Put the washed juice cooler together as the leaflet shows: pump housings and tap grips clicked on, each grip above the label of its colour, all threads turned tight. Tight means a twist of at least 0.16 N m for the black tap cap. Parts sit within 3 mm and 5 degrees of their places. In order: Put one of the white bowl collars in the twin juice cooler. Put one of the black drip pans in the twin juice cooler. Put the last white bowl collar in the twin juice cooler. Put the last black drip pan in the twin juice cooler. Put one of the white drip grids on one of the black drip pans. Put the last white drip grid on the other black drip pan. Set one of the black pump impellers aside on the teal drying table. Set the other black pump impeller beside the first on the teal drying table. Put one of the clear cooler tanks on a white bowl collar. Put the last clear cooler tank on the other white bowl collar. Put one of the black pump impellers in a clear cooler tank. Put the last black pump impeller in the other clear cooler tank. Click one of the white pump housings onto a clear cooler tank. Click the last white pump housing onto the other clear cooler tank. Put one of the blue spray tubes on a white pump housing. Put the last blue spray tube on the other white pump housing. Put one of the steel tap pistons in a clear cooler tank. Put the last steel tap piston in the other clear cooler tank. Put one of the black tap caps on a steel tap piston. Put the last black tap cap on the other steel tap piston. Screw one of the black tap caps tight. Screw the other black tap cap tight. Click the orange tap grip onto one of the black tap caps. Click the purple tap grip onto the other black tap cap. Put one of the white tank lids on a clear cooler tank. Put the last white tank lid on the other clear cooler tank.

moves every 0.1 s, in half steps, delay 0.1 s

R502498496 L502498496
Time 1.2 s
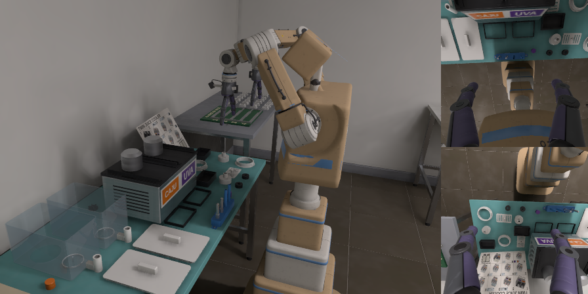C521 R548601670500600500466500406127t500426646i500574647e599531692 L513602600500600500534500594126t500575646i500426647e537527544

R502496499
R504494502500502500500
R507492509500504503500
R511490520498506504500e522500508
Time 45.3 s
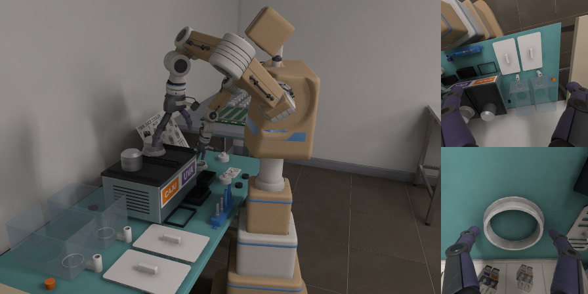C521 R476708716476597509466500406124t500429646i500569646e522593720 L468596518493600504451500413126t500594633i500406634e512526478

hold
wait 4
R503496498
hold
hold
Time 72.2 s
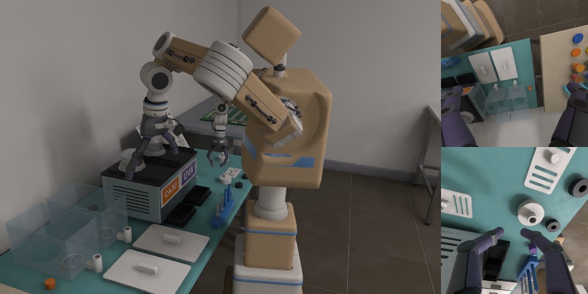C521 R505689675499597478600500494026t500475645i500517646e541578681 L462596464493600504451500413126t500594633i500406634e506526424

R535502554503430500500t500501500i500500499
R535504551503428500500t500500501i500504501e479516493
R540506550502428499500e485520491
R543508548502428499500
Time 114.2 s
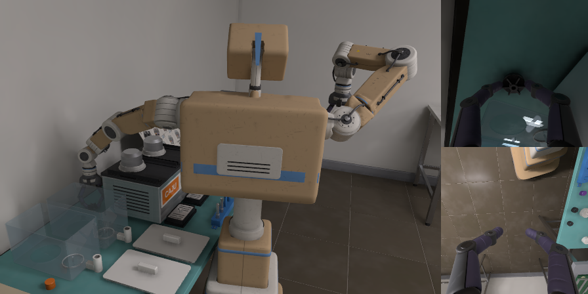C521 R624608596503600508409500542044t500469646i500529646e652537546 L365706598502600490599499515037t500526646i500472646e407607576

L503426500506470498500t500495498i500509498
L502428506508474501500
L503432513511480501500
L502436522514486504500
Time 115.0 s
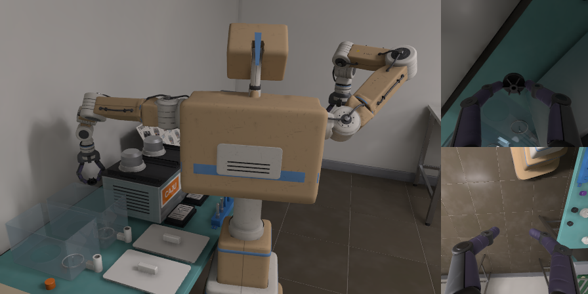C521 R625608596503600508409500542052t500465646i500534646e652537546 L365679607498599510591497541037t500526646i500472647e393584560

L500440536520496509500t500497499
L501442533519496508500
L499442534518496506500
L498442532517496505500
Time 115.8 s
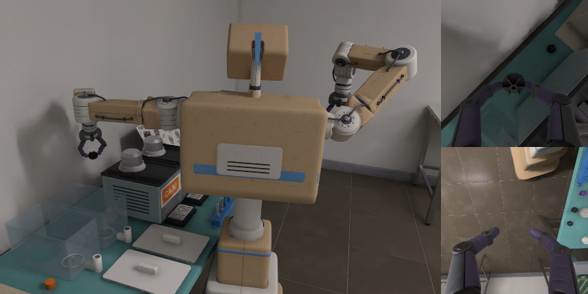C521 R625608596503600508409500542052t500465646i500534646e652537546 L363654622488593534588494547038t500526646i500472647e391582549

L497434522510492500500
L496434521509490498500
L501436520507490499500
L525442516503498498500
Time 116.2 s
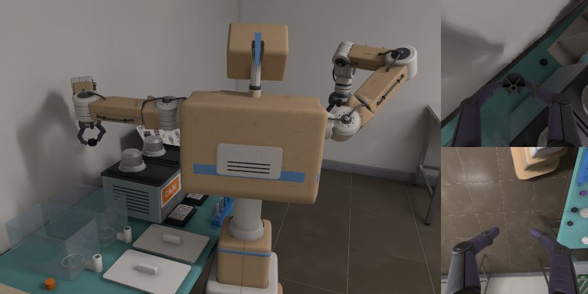C521 R625608596503600508409500542052t500465646i500534646e652537546 L362641628486590540585490552038t500526646i500472647e391580550

L552452510498506497500
L553470506496506495500
L545484505498504497500
L537492504498504497500e505494509
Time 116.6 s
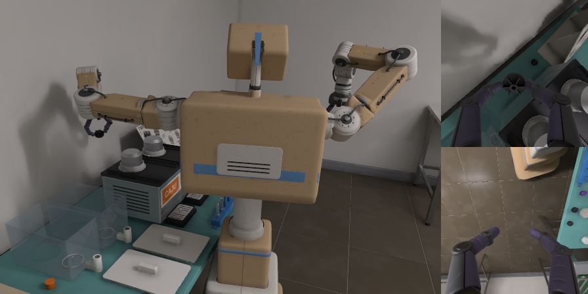C521 R625608596503600508409500542052t500465646i500534646e652537546 L371633630489591540586488550038t500526646i500472647e391578553

Re497498502 L535492503498504497500e502484506
L536492500499504498500e504488505
L540490502499506498500e504490505
Re496500501 L558492505498508497500e505480509
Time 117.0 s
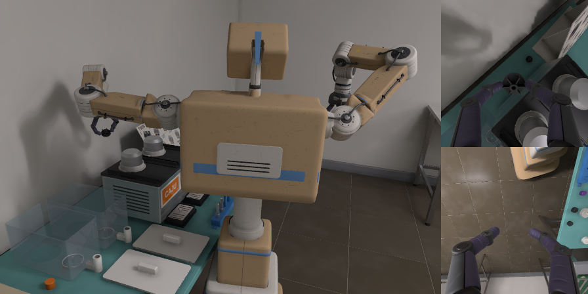C521 R624608596503600508409500542052t500465646i500534646e652536546 L378632631491592539587488548038t500526646i500472647e392577554

L584492510495510494500e507474518
L607492512494512492500e510472525
L614500512492514493500
L614502512492514493500
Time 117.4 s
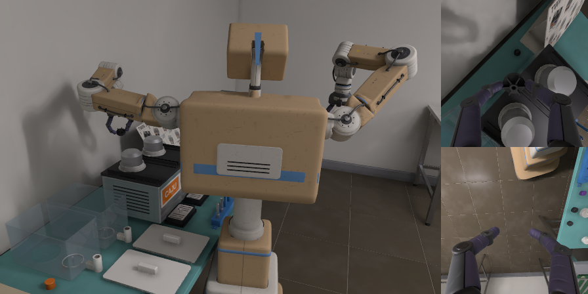C521 R625608596503600508409500542052t500465646i500534646e652536546 L396631634497593536590487542038t500526646i500472647e393573557

L616504510491514492500t500495499i500507498
L613506504488516494500i500508498
L611506498486518496500t500494499i500509498e535460554
L610504487483520495500e538462551
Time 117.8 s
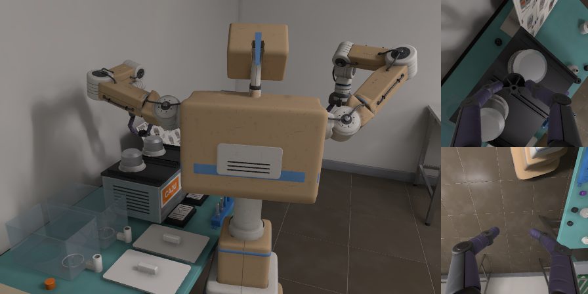C521 R625608596503600508409500542052t500465646i500534646e652536546 L420633636503596529593487533037t500526646i500472646e398565566

L609498470480520498500e544456549
L600488449478522502500e542458540
L584480428478522505500e538460529
L561488429478520505500
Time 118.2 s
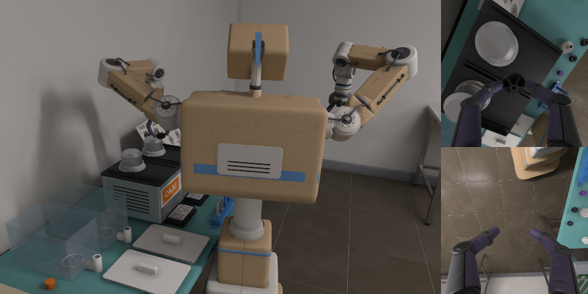C521 R625608596503600508409500542052t500465646i500534646e652536546 L441632628505599514598492521037t500526646i500472646e406556575

L536506443482516504500
L519514462488510502500
L508506484494506499500t500495499i500507499
Lt500497499i500505499
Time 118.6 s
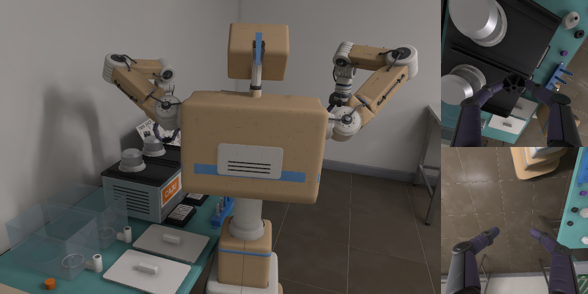C521 R625608596503600508409499542052t500465646i500534646e652536546 L448633618502600504599497512037t500526646i500472646e409553578

L500498497499500498500
hold
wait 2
R499498498 L500498497
hold
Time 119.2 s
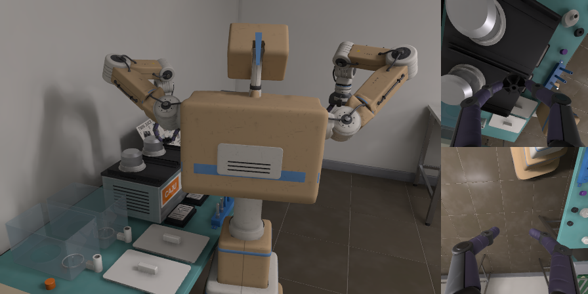C521 R625608596503600508409499542052t500465646i500534646e652536546 L448634618503600503599496512037t500526646i500472647e409553578

hold
L500498497
B502499500
B506498502
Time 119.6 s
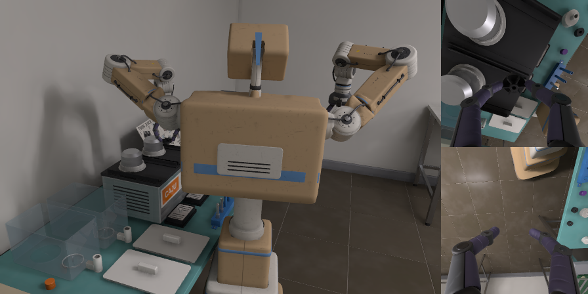C521 R625608596503600508409499542052t500465646i500534646e652536546 L448634618503600503599496512037t500526646i500472647e409553578

R502498499 B511496505
B517494508
B523491510
B529489512
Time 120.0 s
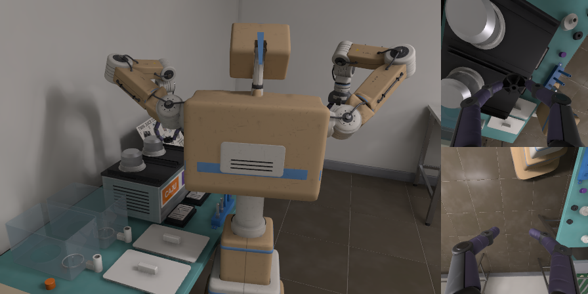C521 R626608603503600508409500541052t500465646i500534646e654536552 L449634622503600503599496513037t500526646i500472647e411553581

B533488515
B536487516
B541485518
B543484519
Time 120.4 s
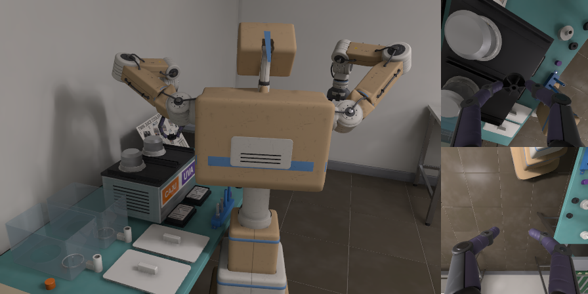C521 R629608621503600509407500537052t500465646i500534646e659536570 L452634632503600503598496518037t500526646i500472647e415553589

B545483519
B546483520
B547484520
B546484520
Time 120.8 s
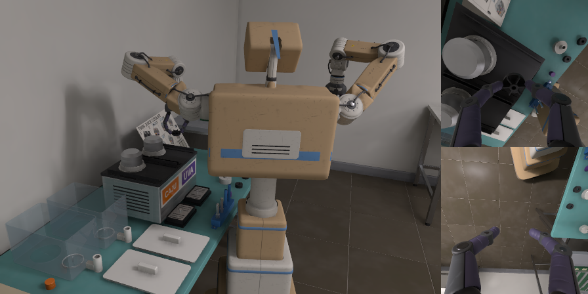C521 R633608646502600509405499531052t500465646i500534646e665536596 L455634646503600503597496524037t500526646i500472647e421553600

B545484520
B543484519
R500498497 B540485517
B537486516
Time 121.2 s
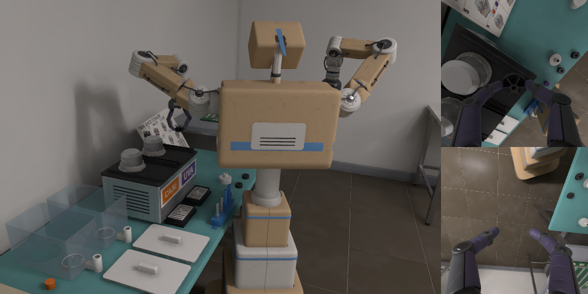C521 R635608669502600509403500526052t500465646i500534646e670536621 L457634659503600503596496529037t500526646i500472647e426553611

B533488515
B529490513
B523492510
B517493507
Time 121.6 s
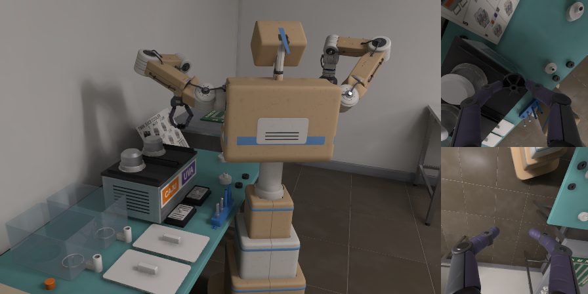C521 R635608686501600509402499521052t500465646i500534646e673536641 L458634669503600503594496533037t500526646i500472647e429553620

B512495505
B506498503
hold
hold
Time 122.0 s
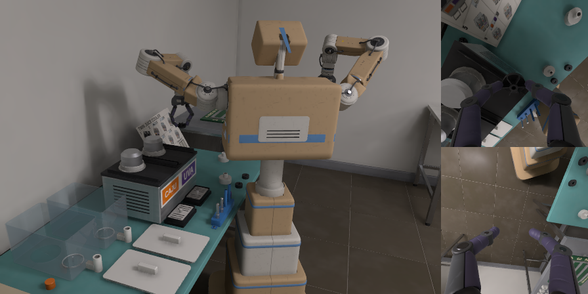C521 R635608692501600509402499520052t500465646i500534646e674536648 L459634671502600504594496534037t500526646i500472647e430553623

hold
hold
L514514502497504500500
L527532502494506499500
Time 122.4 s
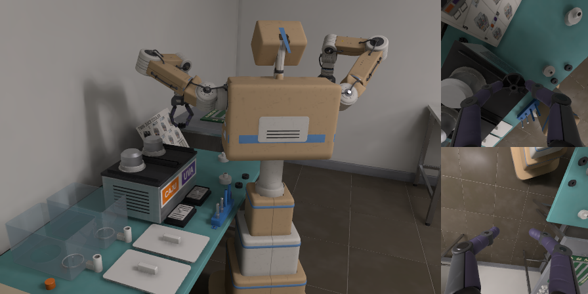C521 R635608691501600509402499520052t500465646i500534646e673536649 L459634671503600503594496534037t500526646i500472647e430553624

L535558503496506501500
L541578503496508501500
L544588501496508498500
L545590502496508498500t500496499i500507498
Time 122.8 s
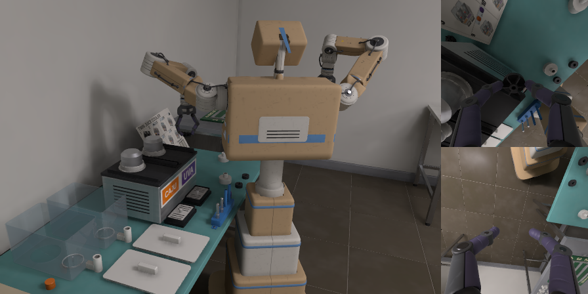C521 R635608691501600509402499520052t500465646i500534646e673536649 L466649672502600498596498529037t500526646i500472647e433557633

L545590502497506500500t500495499i500508498e529556559
L548588503497506500500t500494499
L549586504497508500500i500508498
L549586504497508500500
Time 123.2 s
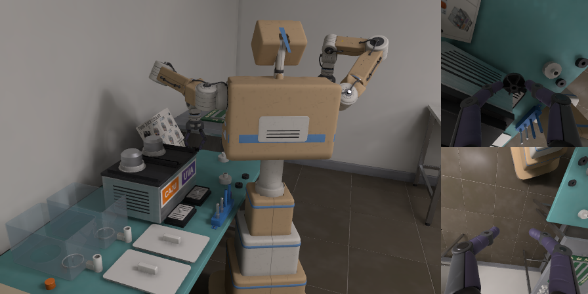C521 R635608692501600509402499520052t500465646i500534646e673536649 L476669673502600494597499524037t500526646i500473646e440568645

L547588504497506500500
L541590503497506500500
L528588500497506500500
L516586500e527574512
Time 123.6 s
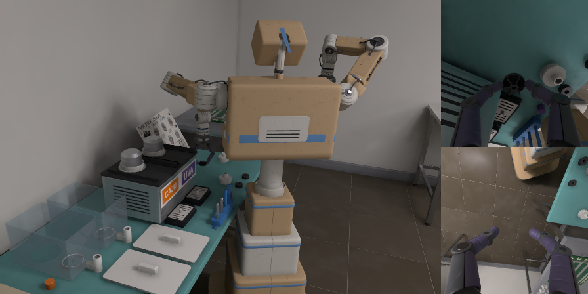C521 R635608692501600509402499520052t500465646i500534646e673536649 L486688674502599490598500519037t500526646i500473646e450581656

L506572498
L500558497
L499544498
L500536500
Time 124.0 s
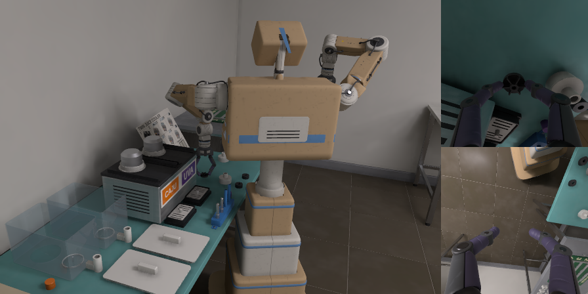C521 R635608691501600509402499520052t500465646i500534646e673536648 L487704674502599490598500518037t500526646i500473646e455594657

L499528498e506532495
L499520498t500495499i500507499e502528493
L499510498t500496499i500506499e502516496
Lt500497499i500505499
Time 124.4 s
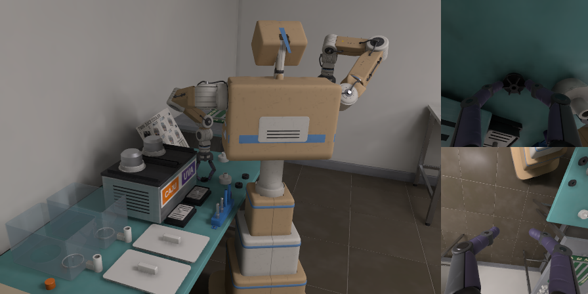C521 R635608692501600509402499520052t500465646i500534646e673536649 L487709674502599490598500518037t500526646i500472646e457600657

hold
Li500506499
Li500505499
Lt500499500i500502500
Lt500501500i500499500
Lt500503500i500497500
Lt500505500i500495500
Lt500509500i500492500
Lt500509500i500492500
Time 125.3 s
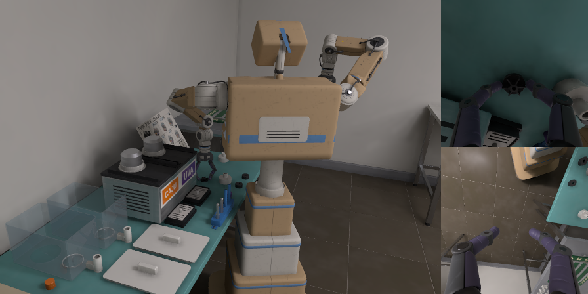C521 R635608692501600509402499520052t500465646i500534646e673536649 L487710674502600490598500518043t500529646i500470646e457601656

Lt500508500i500492501
hold
Lt500501500i500497501
Lt500495500i500505500
Lt500492499i500509499
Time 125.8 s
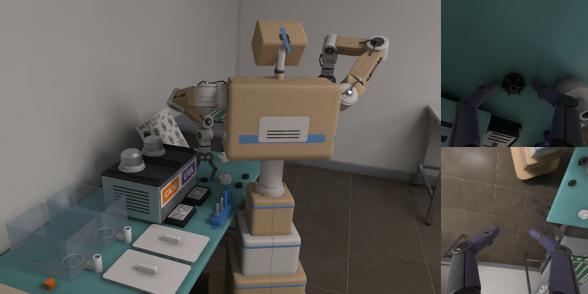C521 R635608691501600509402499520052t500465646i500534646e673536649 L487710674502600490598500518057t500538646i500464646e457601656

hold
L500494497t500495499i500508499
L500468497t500503501i500495501
L496442501
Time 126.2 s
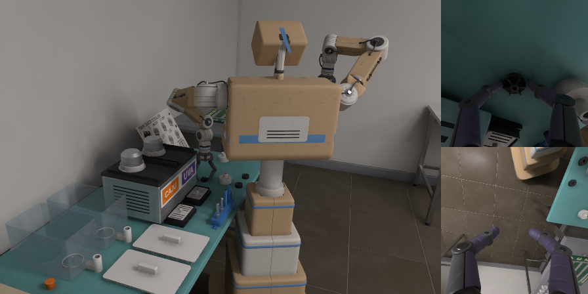C521 R635608692501600509402499520052t500465646i500534646e673536649 L487709674502600490598500518041t500530645i500472645e457601656

L493452501
hold
Lt500501500i500499500
L499498498500500500500
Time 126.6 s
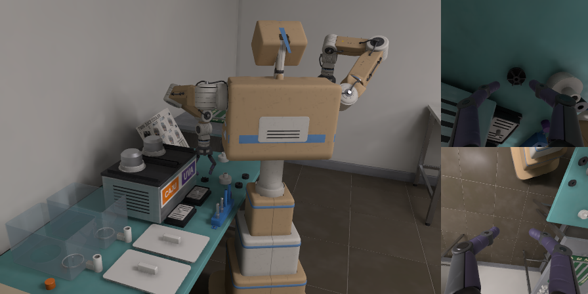C521 R635608691501600509402499520052t500465646i500534646e673536649 L486701675502600491598500518051t500534646i500466647e453595656

L487480503
L470452511
L448436521
L430436528
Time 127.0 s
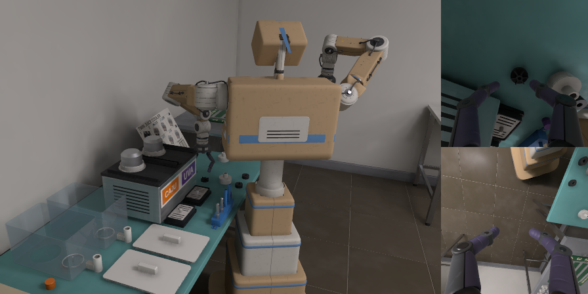C521 R635608692501600509402499520052t500465646i500534646e673536649 L483697676502600491598500518052t500535646i500466647e451592655

L420438531
L414436530501498502500
L416434526504496502500
L418430522508492501500
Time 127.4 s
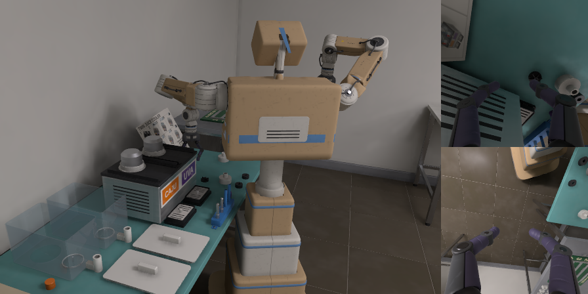C521 R635608692501600509402499520052t500465646i500534646e673536649 L467684683502600491598500519052t500535646i500466647e443583650

L420432515511490501500
L418430512512488503500
L418430504512488503500
L419432498512488503500
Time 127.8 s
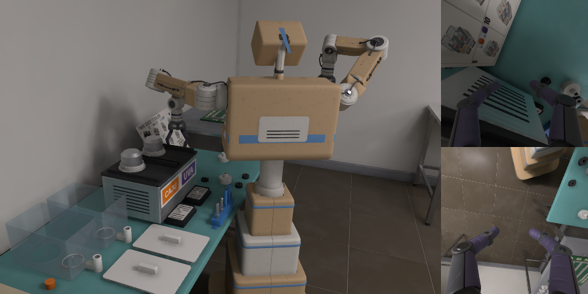C521 R635608691501600509402499520052t500465646i500534646e673536649 L449669687501600499597499525052t500535646i500466647e435574641

L415434493514488504500
L414436489514488504500
L412436483514488504500
L411438481514488504500
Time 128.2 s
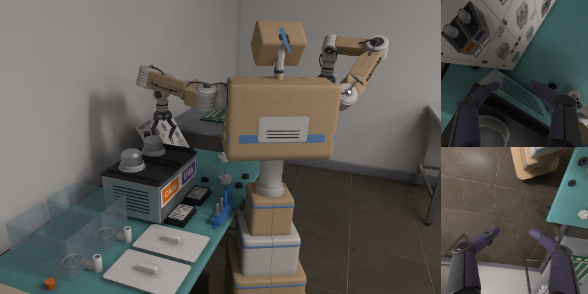C521 R635608691501600509402499520052t500465646i500534646e673536649 L431655686499600510594498534052t500535646i500466647e427570628

L411444479512488506500
L407446477512488506500e489488463
L409450475512490506500
L408452474511490507500
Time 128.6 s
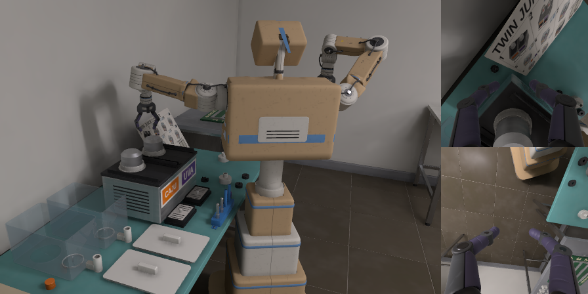C521 R635608691501600509402499520052t500465646i500534646e673536649 L411644682496598519591496542052t500535646i500466647e423568617

L417466476509490505500
L434480481507492505500
L456490486504494505500
L485494494
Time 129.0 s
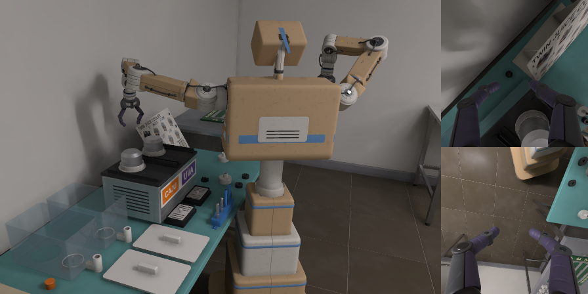C521 R635608691501600509402499520052t500465646i500534646e673536649 L392637678492596526588495547052t500535646i500466647e422568612

hold
L503496498501500502500
hold
hold
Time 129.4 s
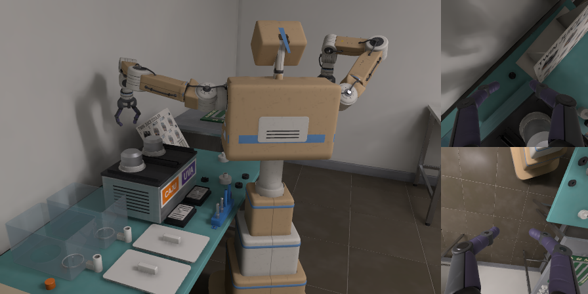C521 R635608692501600509402500520052t500465646i500534646e673536649 L390636677490596526588496548052t500535646i500466647e422568612

L504510499498502501500
L504532499497504500500
L504548499496504498500
L503552498496506498500
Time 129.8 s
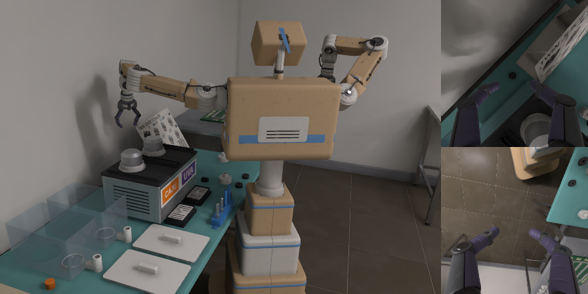C521 R635608691501600509402500520052t500465646i500534646e673536649 L390640677490596526588496547052t500535646i500466647e421569612

L503554498497506500500
L503552498497506500500
L505552496497506500500
L505552496497506500500
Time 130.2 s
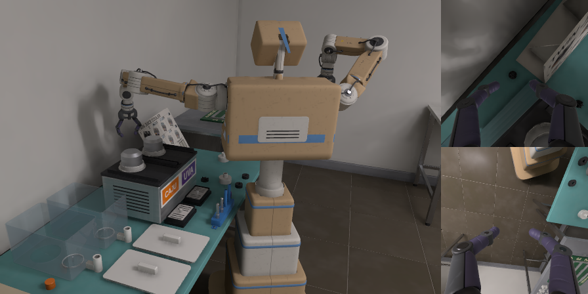C521 R635608691501600509402500520052t500465646i500534646e673536649 L390652677492597523590497544052t500535646i500466647e422573615

L503552495497506500500
L501552494497504500500
L502554493497504500500
L503552495497504500500
